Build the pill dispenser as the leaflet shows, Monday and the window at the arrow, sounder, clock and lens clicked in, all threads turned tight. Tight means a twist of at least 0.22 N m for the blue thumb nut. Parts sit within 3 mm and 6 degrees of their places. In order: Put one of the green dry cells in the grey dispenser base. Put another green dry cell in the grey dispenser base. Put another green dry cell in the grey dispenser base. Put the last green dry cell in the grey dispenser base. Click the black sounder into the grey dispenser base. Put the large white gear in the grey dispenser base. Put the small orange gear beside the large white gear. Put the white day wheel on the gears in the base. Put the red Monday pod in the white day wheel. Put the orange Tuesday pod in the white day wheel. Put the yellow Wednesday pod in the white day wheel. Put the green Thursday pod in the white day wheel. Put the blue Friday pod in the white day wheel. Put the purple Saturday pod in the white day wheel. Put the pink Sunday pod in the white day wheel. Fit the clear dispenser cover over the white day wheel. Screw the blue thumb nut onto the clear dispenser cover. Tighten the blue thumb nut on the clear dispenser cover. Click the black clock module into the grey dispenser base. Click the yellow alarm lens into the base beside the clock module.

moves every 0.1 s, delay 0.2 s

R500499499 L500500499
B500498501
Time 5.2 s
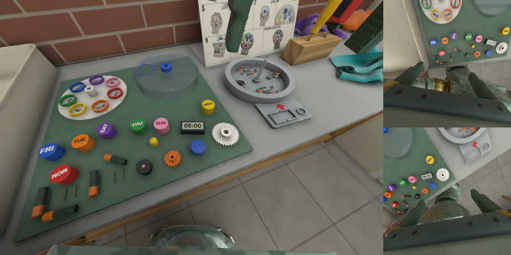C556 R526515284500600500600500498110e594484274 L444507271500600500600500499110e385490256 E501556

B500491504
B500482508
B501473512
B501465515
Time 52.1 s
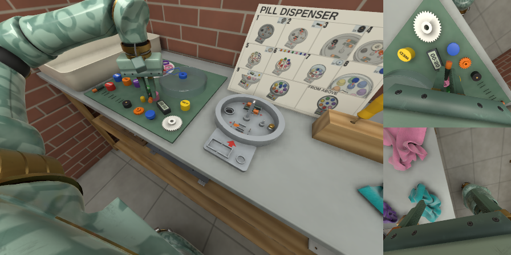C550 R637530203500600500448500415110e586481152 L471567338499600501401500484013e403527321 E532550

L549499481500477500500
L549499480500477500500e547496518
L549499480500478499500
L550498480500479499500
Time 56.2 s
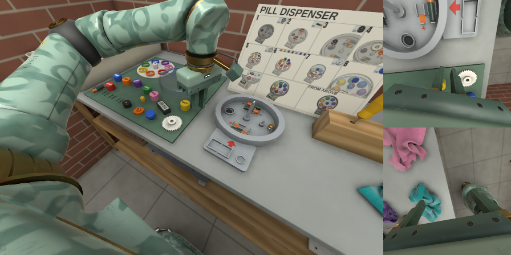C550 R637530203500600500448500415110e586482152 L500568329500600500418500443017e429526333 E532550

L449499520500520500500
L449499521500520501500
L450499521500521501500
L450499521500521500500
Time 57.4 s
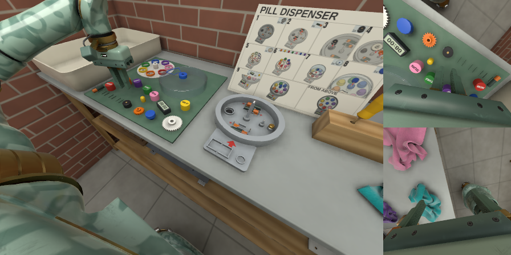C550 R637530203500600500448500415110e586481152 L434567355501600500404501529017e386533306 E532550

L447501522500514500500
L447503522500512501500
L453505520501509501500
L463506515
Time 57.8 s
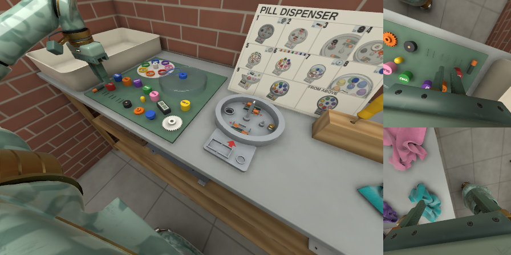C550 R637530203500600500448500415110e586481152 L412567365501600499413501549017e383535303 E532550

L475507510
L486508506
L493506503
hold
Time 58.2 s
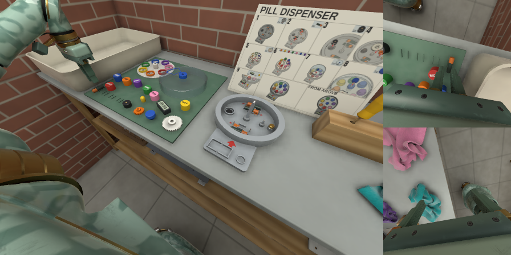C550 R637530203500600500448500415110e586481152 L400571369501600500415501552017e382536302 E532550

hold
hold
L500507500500499500511
L499514501
L499515501500499500500
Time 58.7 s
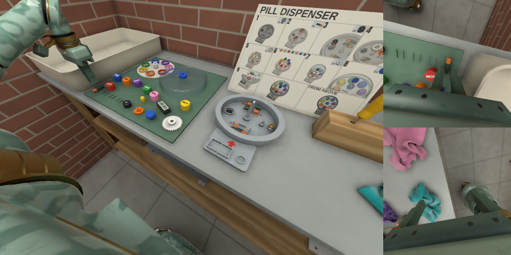C550 R637530203500600500448500415110e586481152 L399572370501600500414500552017e382536302 E532550

L500513500
L500509500
L500506500
hold
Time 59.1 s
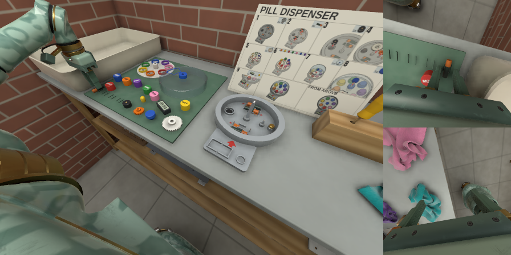C550 R637530203500600500448500415110e586481152 L399577370501600500414500551028e382537301 E532550

hold
hold
L499500499500500500482
hold
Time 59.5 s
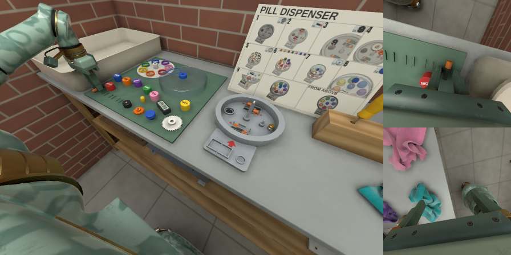C550 R637530203500600500448500415110e586481152 L399579370501600500414500551028e382537301 E532550

hold
L500499500
L501492499
L503479498500501500497
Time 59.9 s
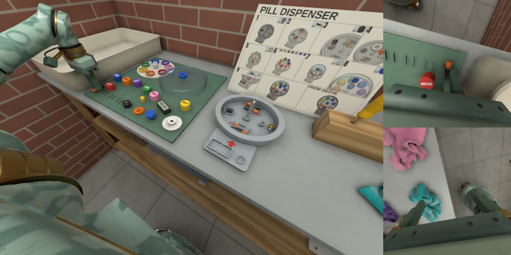C550 R637530203500600500448500415110e586481152 L399579370501600500414500551013e382537301 E532550

L514470495500505500497
L530469489500509500506
L543476484500512500500
L549488481500514500500
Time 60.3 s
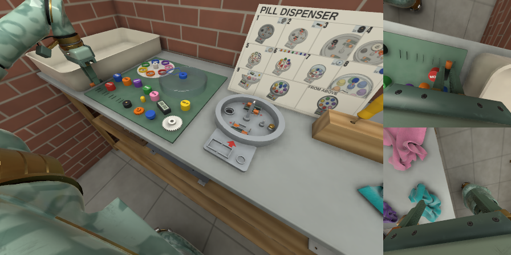C550 R637530203500600500448500415110e586481152 L406568368500600500418500557013e383535303 E532550

L552496479499516500500
L552499479499518500500
L552500480500519499500
L552501480500520499500
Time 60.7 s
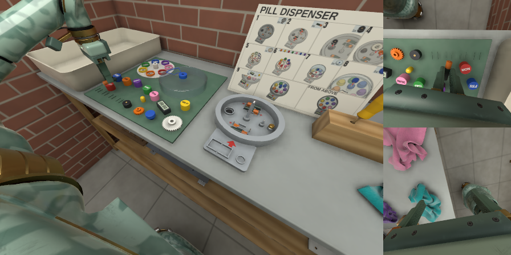C550 R637530203500600500448500415110e586481152 L428565359499600501433499574013e386533306 E532550

L551501480499520499500
L551501480499521500500e520490520
L551500481500521500500e523489520
L551499481500521499500
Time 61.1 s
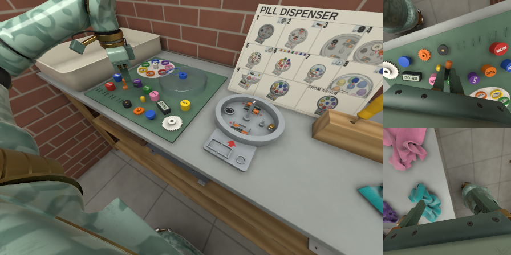C550 R637530203500600500448500415110e586481152 L450565351500600500459500591013e393531314 E532550

L550500480499522499500
L550501480499522499500
L551500481500521499500
L551500481500521499500
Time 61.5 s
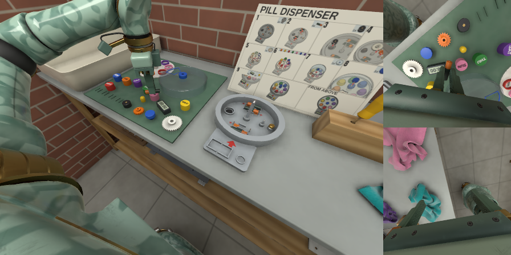C550 R637530203500600500448500415110e586481152 L472565343500600500490500599013e405527323 E532550

L552500480500521499500
L552501480499520499500
L552501480499519500500
L553500480500519500500
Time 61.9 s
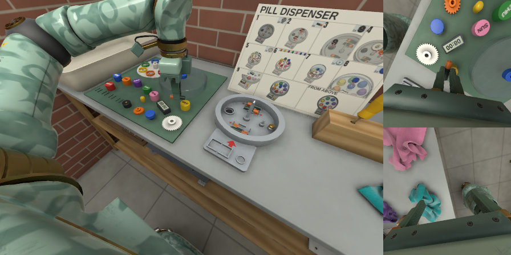C550 R637530203500600500448500415110e585481152 L494565335500600500520500598013e424524331 E532550

L553500480500518499500
L554501479499516499500
L554503479500514499500
L554505479500512499500
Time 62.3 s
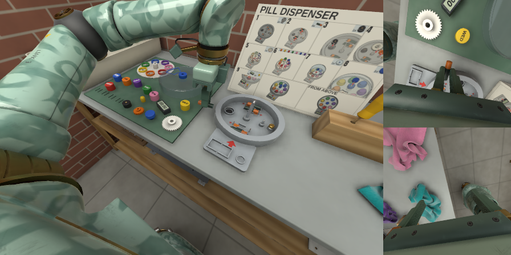C550 R637530203500600500448500415110e586481152 L517565327499600500546501589013e447522334 E532550

L548506482500509499500
L537508486
L524508490
L513508495
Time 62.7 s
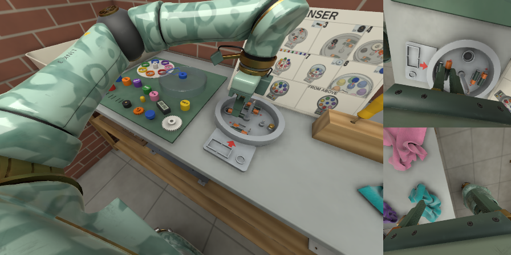C550 R637530203500600500448500415110e585481152 L537568320499600500557500582013e467521331 E532550

L506506498
L502503499
hold
hold
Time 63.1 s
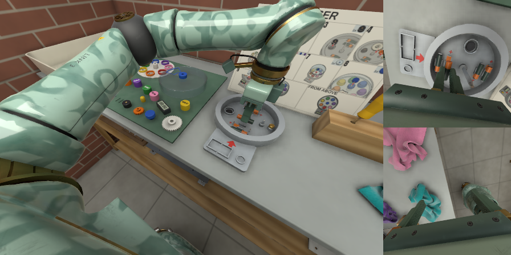C550 R637530203500600500448500415110e585481152 L541571318500600500557500582013e471523330 E532550

L499506500
L499512500
L499514500
L499513500
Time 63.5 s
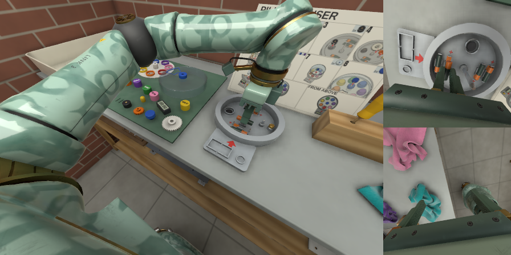C550 R637530203500600500448500415110e586481152 L541573318500600500557500582013e471525330 E532550

L499511499
L500508499
L500506500
L500507500
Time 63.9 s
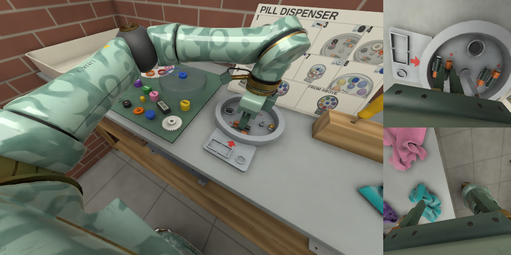C550 R637530203500600500448500415110e586481152 L541578318500600500557500582013e470528331 E532550

L499506500
hold
hold
L499503500500500500510
L499503500500500500504
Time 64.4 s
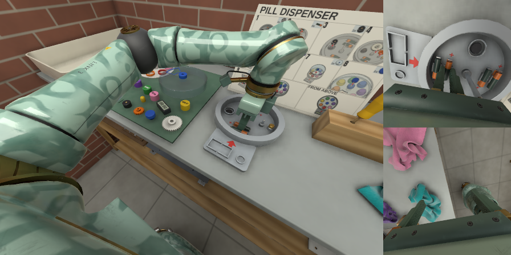C550 R637530203500600500448500415110e586481152 L541579318500600500557500582013e470528331 E532550

L499500500
L499495499
L499490500
L500487500
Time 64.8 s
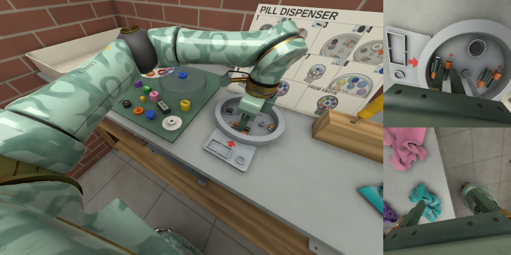C550 R637530203500600500448500415110e585481152 L541579318500600500557500582017e470528331 E532550

L499489498
L497493495
L495498494
L495501494501500499500
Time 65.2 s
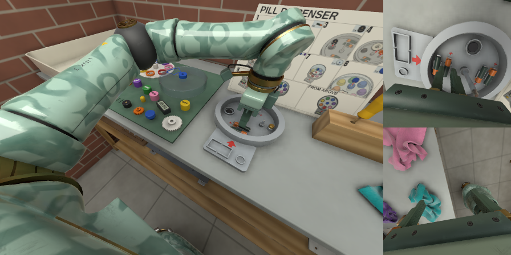C550 R637530203500600500448500415110e585481152 L541574318500600500557500582017e470525331 E532550

L496504495503500498500
L498507498504500497500
L500508499504500497500
L500507500503500498500
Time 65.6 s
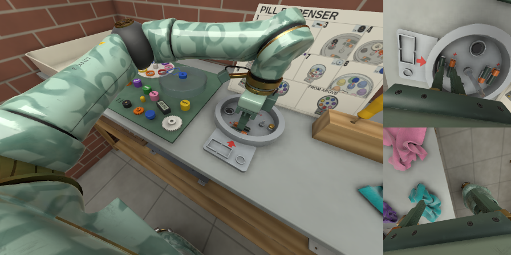C550 R637530203500600500448500415110e585481152 L539576316503600503557496582017e468527331 E532550

L500507500502500499500
L500510500
L500511500499500501500
L500511500497500503500
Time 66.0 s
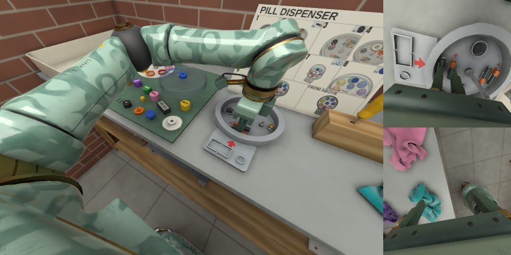C550 R637530203500600500448500415110e586482153 L539577316506600507556491582017e468527332 E532550

L500511500493500505500
L499511500489500508500
L500510500490500507500
hold
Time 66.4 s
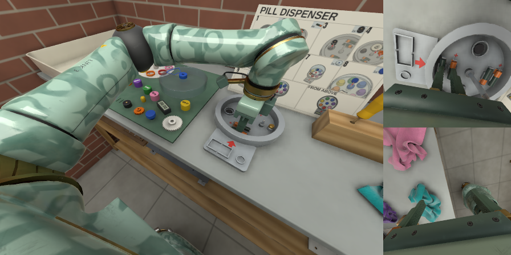C550 R637531203500600500448500415110e586482153 L539578316500600499557500582017e470527331 E532550

L500511500500500500500
L500511500505500497500
L500511500506500496500
hold
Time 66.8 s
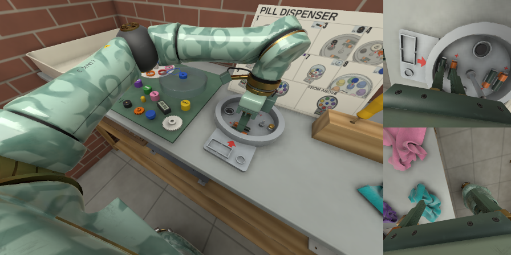C550 R637530203500600500448500415110e586482153 L540577316498600496556505582016e470527331 E532550

hold
L499498500e500502500
L497486500
L484478504
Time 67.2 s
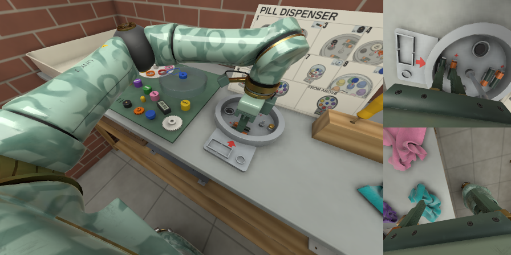C550 R637530203500600500448500415110e586482153 L539577316501600500556500583017e469527331 E532550

L468477508
L454484514
L447491517
L444495516
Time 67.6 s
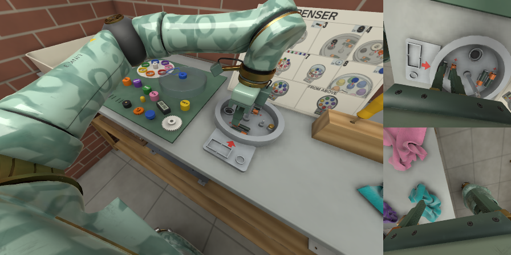C550 R637530203500600500448500415110e586481152 L532570318501600500557500582017e462524333 E532550

L443497516
L443498517
L443499517
L443499516
